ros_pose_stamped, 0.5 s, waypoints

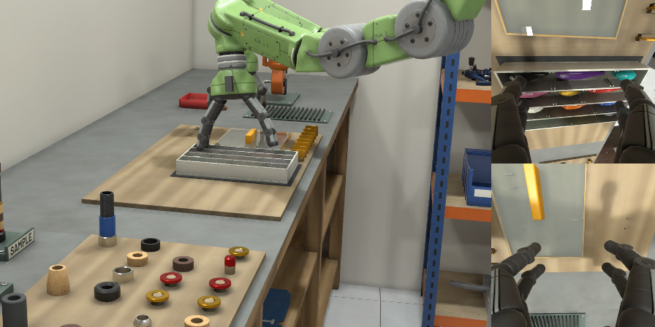R 523 -345 869, 0 0 -100, 100 -10 0, 89, tips 18 -53 147, 18 52 146, -18 52 147, -18 -52 147. L 492 -68 859, -11 21 -97, -99 8 13, 126, tips 18 74 147, 18 -74 147, -18 -74 147, -18 74 147. Base. Camera 320 1562 1262, 9 -96 -26, -99 -10 3
right_pose: {position: {x: 0.5232, y: -0.3445, z: 0.8695}, orientation: {x: -0.741, y: -0.672, z: 0.000, w: 0.000}}
right_gripper: {position: 0.0886}
right_thumb: {thumb_x: 0.0180, thumb_y: -0.0528, thumb_z: 0.1467}
right_index: {index_x: 0.0184, index_y: 0.0518, index_z: 0.1465}
right_middle: {middle_x: -0.0184, middle_y: 0.0521, middle_z: 0.1469}
right_ring: {ring_x: -0.0184, ring_y: -0.0519, ring_z: 0.1468}
left_pose: {position: {x: 0.4918, y: -0.0679, z: 0.8590}, orientation: {x: -0.666, y: 0.736, z: 0.117, w: 0.031}}
left_gripper: {position: 0.1261}
left_thumb: {thumb_x: 0.0184, thumb_y: 0.0740, thumb_z: 0.1465}
left_index: {index_x: 0.0184, index_y: -0.0739, index_z: 0.1466}
left_middle: {middle_x: -0.0184, middle_y: -0.0738, middle_z: 0.1469}
left_ring: {ring_x: -0.0184, ring_y: 0.0738, ring_z: 0.1468}
base: {forward: 0.0000, left: 0.0000, turn_left: 0.000}

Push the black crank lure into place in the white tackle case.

right_pose: {position: {x: 0.5234, y: -0.3448, z: 0.8691}, orientation: {x: -0.741, y: -0.672, z: 0.000, w: 0.001}}
right_gripper: {position: 0.0891}
right_thumb: {thumb_x: 0.0180, thumb_y: -0.0526, thumb_z: 0.1466}
right_index: {index_x: 0.0184, index_y: 0.0522, index_z: 0.1473}
right_middle: {middle_x: -0.0184, middle_y: 0.0524, middle_z: 0.1469}
right_ring: {ring_x: -0.0184, ring_y: -0.0523, ring_z: 0.1468}
left_pose: {position: {x: 0.4878, y: -0.0672, z: 0.8533}, orientation: {x: -0.667, y: 0.736, z: 0.116, w: 0.031}}
left_thumb: {thumb_x: 0.0184, thumb_y: 0.0736, thumb_z: 0.1463}
left_index: {index_x: 0.0184, index_y: -0.0737, index_z: 0.1470}
left_middle: {middle_x: -0.0184, middle_y: -0.0738, middle_z: 0.1470}
